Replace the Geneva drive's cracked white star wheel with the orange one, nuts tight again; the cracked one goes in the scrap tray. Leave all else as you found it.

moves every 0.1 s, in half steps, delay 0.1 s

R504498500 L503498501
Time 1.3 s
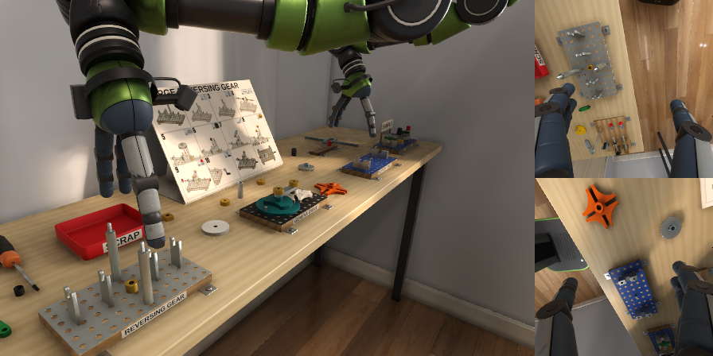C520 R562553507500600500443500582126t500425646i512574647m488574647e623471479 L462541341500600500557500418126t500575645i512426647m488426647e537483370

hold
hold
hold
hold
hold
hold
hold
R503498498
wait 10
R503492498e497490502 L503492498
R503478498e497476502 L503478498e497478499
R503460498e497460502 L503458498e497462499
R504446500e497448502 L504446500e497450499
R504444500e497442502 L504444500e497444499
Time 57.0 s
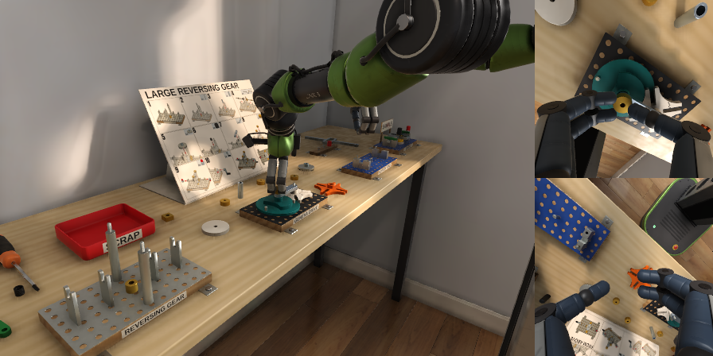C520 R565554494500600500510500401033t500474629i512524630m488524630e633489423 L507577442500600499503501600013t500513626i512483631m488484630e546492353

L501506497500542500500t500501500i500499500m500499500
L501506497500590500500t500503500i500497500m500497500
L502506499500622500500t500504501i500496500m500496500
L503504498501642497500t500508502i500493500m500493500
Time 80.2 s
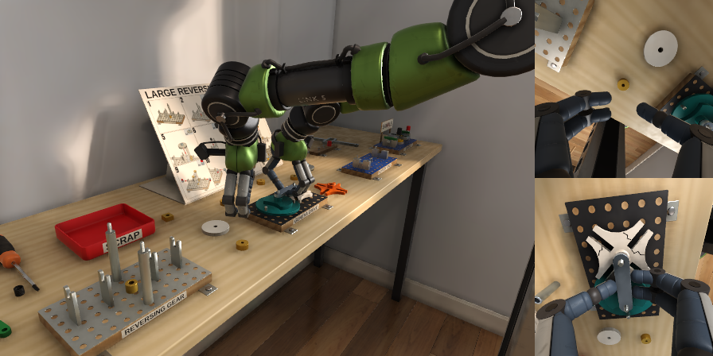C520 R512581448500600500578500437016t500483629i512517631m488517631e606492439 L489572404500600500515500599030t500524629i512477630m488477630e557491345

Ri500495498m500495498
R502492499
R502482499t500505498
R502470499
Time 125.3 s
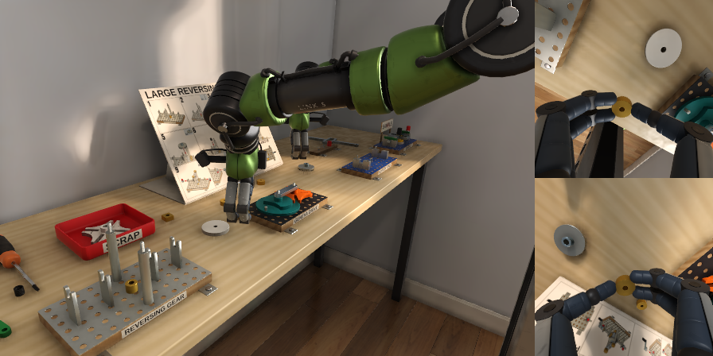C520 R522573501499600500511501401017t500483628i512516630m488517631e597490446 L489573404500600500515500599017t500517628i512483630m488483630e557491344

R500494500
hold
hold
hold
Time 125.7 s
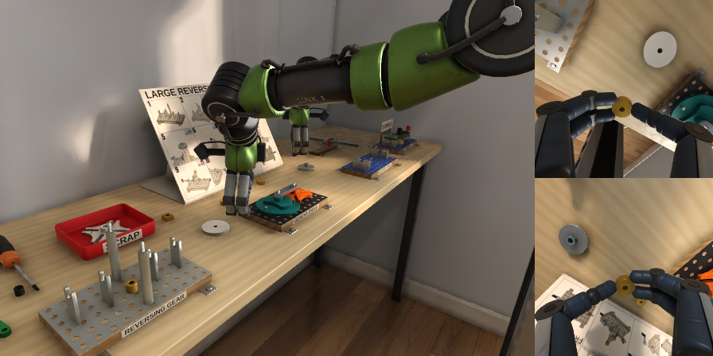C520 R522572501500600500511500401016t500483629i512516630m488517631e597490446 L488572404500600500515500599017t500517628i512483630m488483630e557491344

hold
hold
R502482499 L511498515
R504464500 L520498535
R519432496 L536496571498500501500
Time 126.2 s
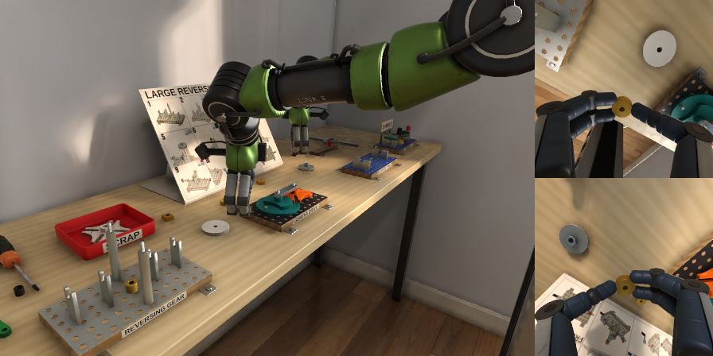C520 R522570501499600500511500401016t500483629i512516630m488517631e598490445 L490572406500600500515500599017t500517628i512483630m488483630e557491343

R542412492499500498500 L552494602
R580410486 L564494627500496500500
R616428481 L570496637500490500500
R646456476 L569500631500474500500
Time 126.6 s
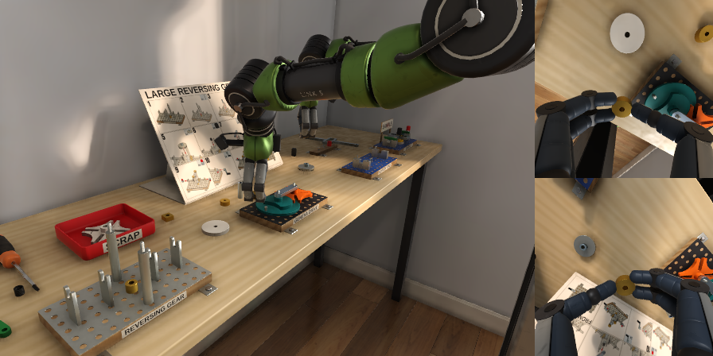C520 R532556499500600500511500401016t500483629i512516630m488517631e609492440 L498571424500600499513501599017t500517628i512483630m488483630e551492344

R656478475 L562502619503460501500
R649492474 L544510585503454501500
R632498477 L528516553504458500500
R596498482 L513522523503470501500
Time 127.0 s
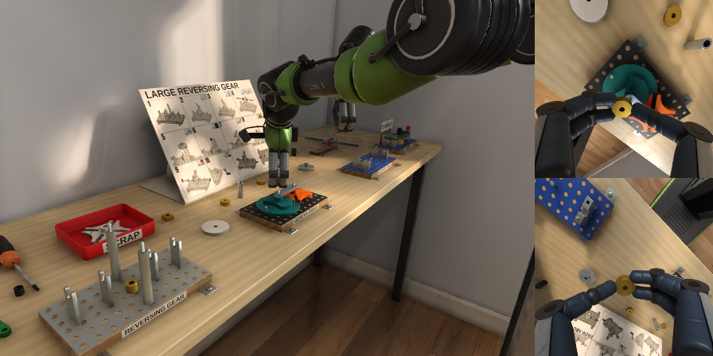C520 R557554496500600500511500401016t500483629i512516630m488517631e628490427 L507573441500600499490501600017t500517628i512483630m488483630e546492350

R559500489 L505522509
R527500494 L501516502
R510500497
hold
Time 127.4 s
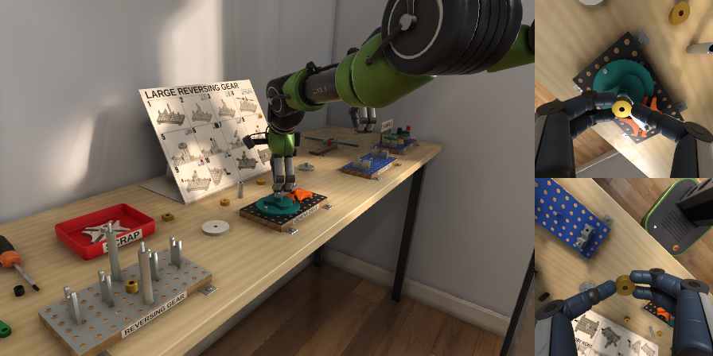C520 R564554494500600500511500401016t500483629i512516630m488517631e632489422 L507576442499600499483500599017t500517628i512483630m488483630e545492351

L501500497
hold
hold
hold
